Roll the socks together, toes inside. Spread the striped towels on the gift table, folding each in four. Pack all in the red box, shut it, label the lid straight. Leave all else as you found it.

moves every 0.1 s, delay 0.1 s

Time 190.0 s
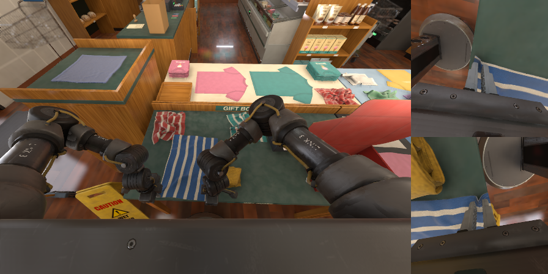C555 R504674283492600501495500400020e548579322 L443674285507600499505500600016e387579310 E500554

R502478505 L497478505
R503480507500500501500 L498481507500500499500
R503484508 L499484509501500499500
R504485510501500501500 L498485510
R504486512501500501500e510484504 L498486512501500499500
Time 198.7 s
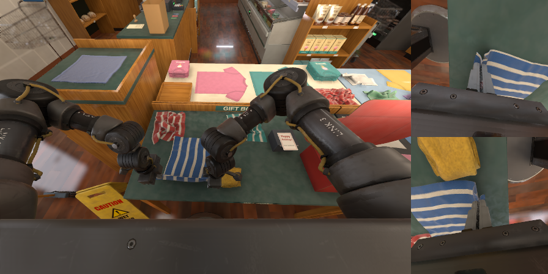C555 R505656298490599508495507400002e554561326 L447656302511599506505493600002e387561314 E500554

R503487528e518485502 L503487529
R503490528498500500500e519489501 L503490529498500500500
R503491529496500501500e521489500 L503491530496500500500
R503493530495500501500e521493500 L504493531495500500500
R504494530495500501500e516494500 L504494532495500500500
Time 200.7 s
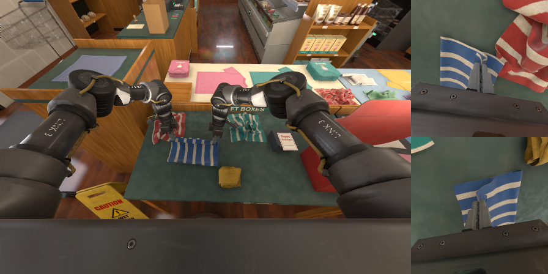C555 R511663352488597479496479402002e556564326 L453663357509597478505521598002e420562325 E500554

R502525518499501499500e462528488 L501523519
R502521514e467526487 L501517515
R501515510500500500500 L501511510
L501505505
R500503501
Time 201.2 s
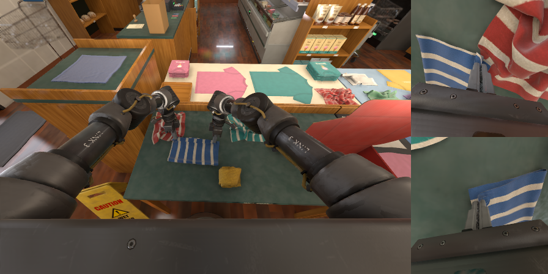C555 R512674360488596476496476403002e539576320 L454673365510597476504524597002e440575324 E500554

hold
hold
hold
R501500498 L499500499
R502500497 L499500498
R503500495499500500500 L499501497499501500500
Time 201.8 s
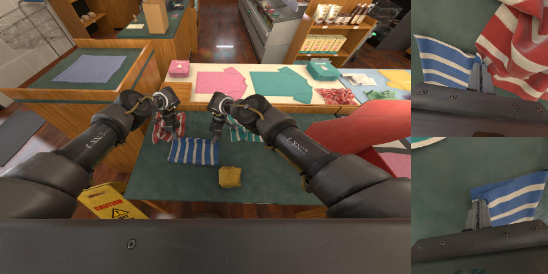C555 R512675360488596477496476403002e539577320 L454673365509597476504524597002e441576323 E500554

R503501495 L499501497
R503501495 L499501497
R503501495499500500500 L498500497
hold
R502500498
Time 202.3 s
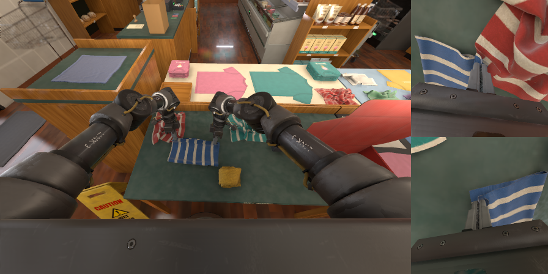C555 R513675358488596476496475403002e542576321 L453674364510596475505525597002e440576324 E500554

hold
L498500500
hold
R502500500500500499524 L498500500501499501524
R502499501 L498499501
R501499502501500499500 L498498502
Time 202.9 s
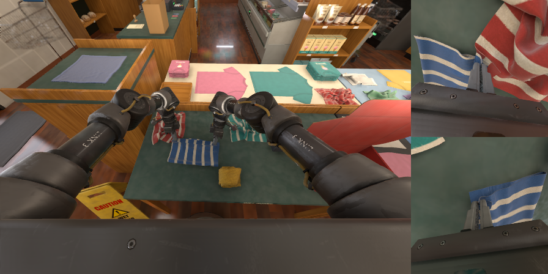C555 R513675358488596475495475403012e542576321 L453674364510597476504524597007e439576324 E500554

R500498502 L500497502501500500500
R500499502501500500500
L500499501501500500500
L500500500
hold
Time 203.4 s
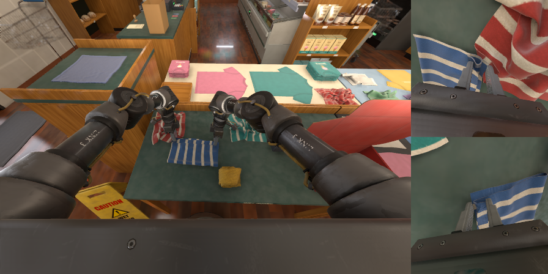C555 R513674358488596476495476403026e542576321 L453673365509597477504523597026e437575324 E500554

hold
R501497502502500500500 L500497502501500500500
R501494505503500500500 L501495505503500500500
R501491509505500500500 L501492509505500500500
R500492511507500500500 L502491511507501500500
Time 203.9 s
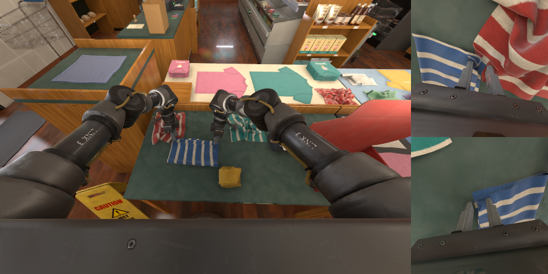C555 R513673360488597479495478402026e544575322 L453672366509597479504520598026e436573324 E500554

R501493514509500499500 L501489514510500500500
R501495516511500499500 L502489515511500499500
R501497519513500499500 L501489515512500499500
R500499519513500500500 L501490515512500499500
R501500513510500501500 L501490511509500499500
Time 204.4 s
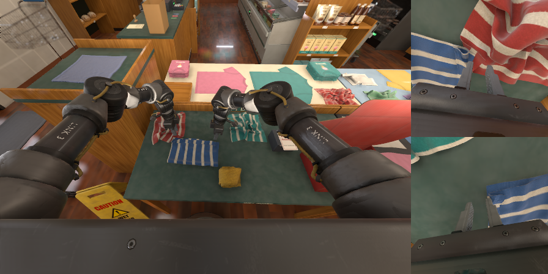C555 R514671367490599494495494400026e551570324 L454667372510599494505505600026e426567325 E500554

R501499506506500501500 L501491505505500499500
R502497502504500501500 L500491502
R502495500 L499491500501500500500
R504493499501500501500 L498491499501500499500
R505491498 L498491498501500499500
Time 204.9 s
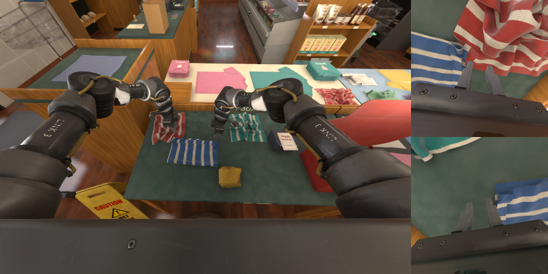C555 R514669370488599505495505400026e556568325 L454662375511599504505496600026e420563325 E500554

R506488496501500501500 L497491498
R507486495501500502500 L497491497501500500500
R508484495 L497491496
R509483494 L497491495
R509481491501500501500 L496491494501500499500
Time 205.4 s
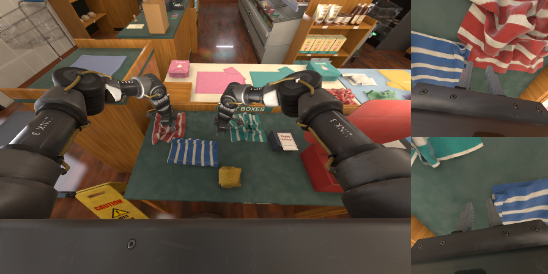C555 R518663368486599507495506400026e565563326 L452658374512599505505494600026e414560325 E500554

R509479490 L496491493
R508482491 L496493494
R506486493500500501500e513486499 L498495495
R504494495 L499498497
hold
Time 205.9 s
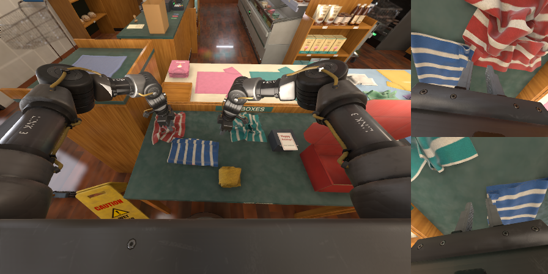C555 R522655364485598508495508400026e575556327 L451655371512599506505493600026e409557324 E500554

hold
R500500500
hold
R499500497 L500501496
R496502493499500499500 L501502491499500500500
R493505488498500499500 L502505484498500501500
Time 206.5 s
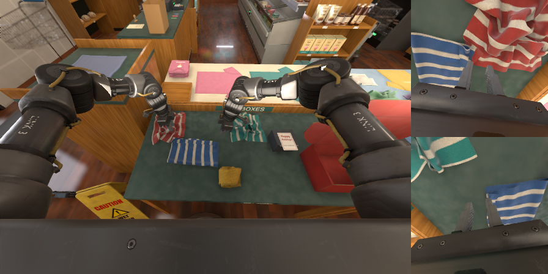C555 R522655364485598508495507400026e576555326 L451655371512599506505493600026e408557323 E500554

R490508483497499498500 L502508479497500502500
R490510481496500498500 L503511476497500502500
R489511481496500498500 L504511477497500501500
R490512482496500498500 L504512479497500501500
R490513483496500497500 L504513480496500502500e505504501
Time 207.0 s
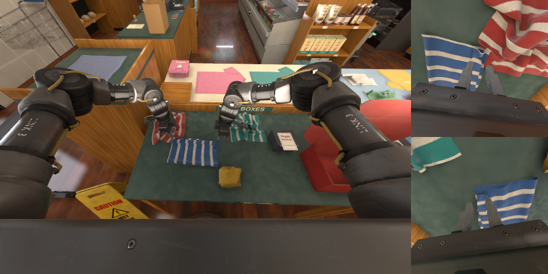C555 R517658356487599503495502400026e572558327 L452659361510599502505498600026e406559323 E500554

R490514485497500497500 L504514481496500502500e506505501
R490514485497500498500 L505513483496500502500
R491515486497500498500 L505515485497500502500
R490516487497500497500 L505515487498500502500
R490518488498500497500 L505517488498500502500
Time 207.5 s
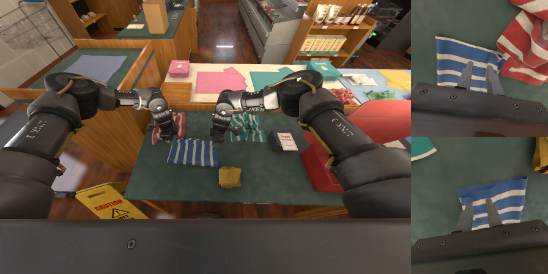C555 R512666348491600497496497400026e565563326 L454666352507600496505504600026e409563323 E500554

R490520489499500497500 L506518490499500502500
R493519495 L506518495500500502500
R496516502 L505515503
R500510512500500499500 L503510512500500501500
R500505518 L502505517
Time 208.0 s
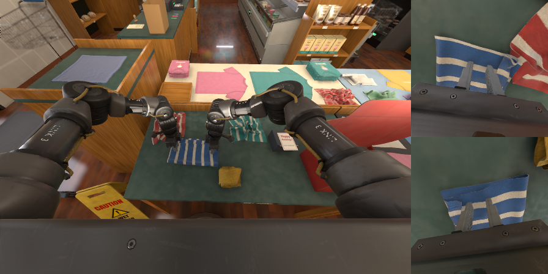C555 R509675345495600495495495400026e557570325 L457674349504600494504505600026e414569323 E500554

R501501523 L501501518
R501500524 L501498519
R501500524501500500500 L501497519501500500500
R501500525501500501500 L502496521
R502499525502500501500 L501494520502500499500
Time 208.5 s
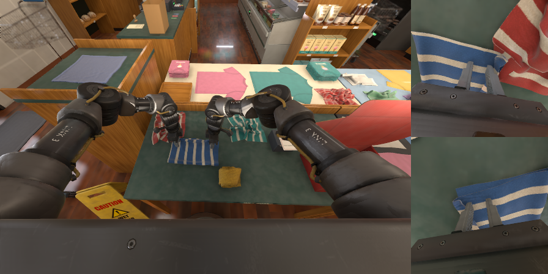C555 R509676356496600495495495400026e549573324 L458675358504600494505506600026e421570324 E500554

R501499523502500502500 L501492518
R502495518502500502500 L499489514502500498500
R504489512502500502500 L499487509502500498500
R508482509503500502500 L498484506502500497500
R511478505503500502500e528477509 L498484504502500497500
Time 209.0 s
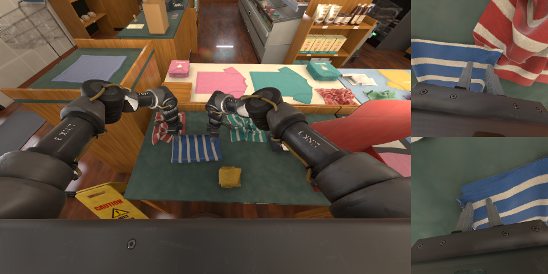C555 R510674365493600497496497400026e546573323 L458671366506600497505503600026e423568325 E500554

R512477502503500502500 L497485502502503498500
R512479500502500503500 L496488500501508499500
R512482499501500503500 L497490499501512500500
R514483499501500503500 L497491498500513500500e499486501
R514484498501500503500 L497492497500513500500
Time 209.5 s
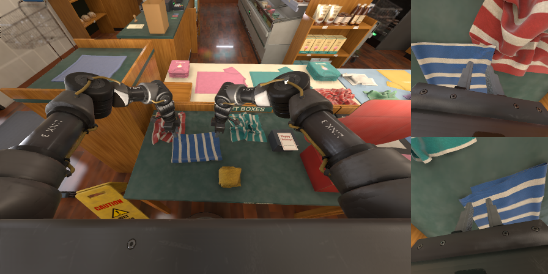C555 R515664367489599502496501400026e560563326 L456664367509600499514500599026e418563325 E500554

R515484497501500503500 L496491497500514500500
R515485496501500503500 L496492495500514500500
R516485496502500503500 L496492495500513500500
R517486495502500503500 L496494494500513500500
R518487494501500503500 L496494493500513500500
